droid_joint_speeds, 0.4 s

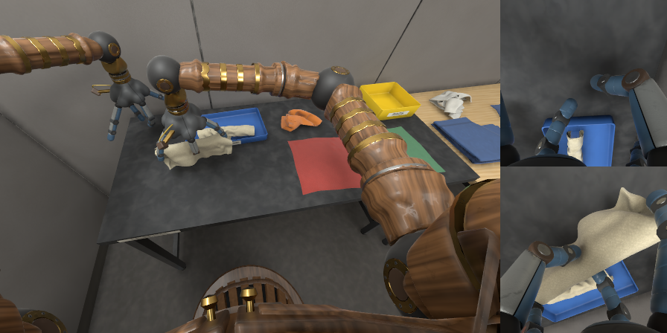R joints 13 85 -83 104 80 -97 73, 605 110 127, 11 1 -99, 96 27 11, 27, tips 0 -19 179, 116 -1 176, -1 28 181, -118 0 176. L joints 40 106 -111 78 -70 73 76, 805 311 105, 0 0 -100, 72 69 0, 36, tips 0 28 179, 146 0 158, 0 -28 179, -144 0 159. Torso joints 265. Base. Head -10 54. Camera 111 -10 650, 57 -10 -81, -17 -99 0

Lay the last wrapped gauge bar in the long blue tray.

[0.17, 0.03, -0.02, 0.09, -0.21, 0.05, -0.04, 0.94, 0.000, 0.000, 0.000, 0.000, 0.000, 0.000, 0.000, 0.000, 0.000, 0.000, 0.000, 0.000, 0.00, 0.00, 0.00, 0.00, 0.00, 0.00, 0.00, 0.82, 0.000, 0.000, 0.000, 0.000, 0.000, 0.000, 0.000, 0.000, 0.000, 0.000, 0.000, 0.000, 0.000, 0.000, 0.000, 0.000, 0.00, 0.00]
